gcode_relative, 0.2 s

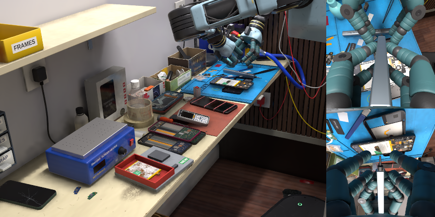R 431 -93 94, 0 64 -77, -100 1 0, 27, tips 19 -22 131, 19 22 131, -19 22 131, -19 -22 131. L 432 -42 104, 2 -69 -72, -100 -1 -1, 7, tips 18 13 131, 19 -10 131, -19 -4 130, -19 6 130. Base. Camera -528 1255 645, 66 -62 -42, -70 -71 -5

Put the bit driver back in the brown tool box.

T1 G91 G1 X0.0 Y0.0 Z0.0 A0.0 B0.0 C0.0 S17.5
T1 M100 (thumb) 0.0 5.0 0.0
T1 M100 (index) 0.0 -5.0 0.0
T1 M100 (middle) 0.0 -5.0 0.0
T1 M100 (ring) 0.0 5.0 0.1
T2 G91 G1 X0.0 Y0.0 Z0.0 A0.0 B0.0 C0.0 S0.0
